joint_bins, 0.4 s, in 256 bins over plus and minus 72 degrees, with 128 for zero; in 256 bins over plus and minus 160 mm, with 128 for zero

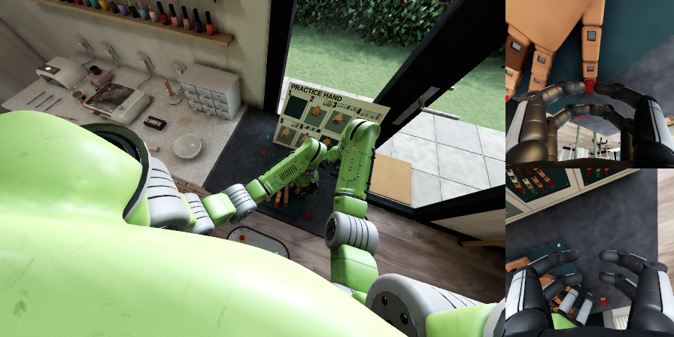R joints -4 -9 70 43 133 130 -116, 523 -165 90, 0 0 -100, -29 -96 0, 25, tips 19 -21 131, 18 20 131, -18 20 131, -18 -20 131. L joints -33 3 33 66 147 134 -60, 401 -95 28, -20 -19 -96, 68 -74 0, 10, tips 18 12 131, 18 -14 130, -18 -5 130, -18 5 130. Torso joints 695. Base. Camera 89 23 761, 41 17 -90, 38 -93 0

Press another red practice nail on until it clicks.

128 128 128 128 128 128 128 50 128 128 128 128 128 128 128 128 128 128 128 128 128 128 127 128 129 127 128 0 128 128 128 128 128 128 128 128 128 128 128 128 128 128 128 128
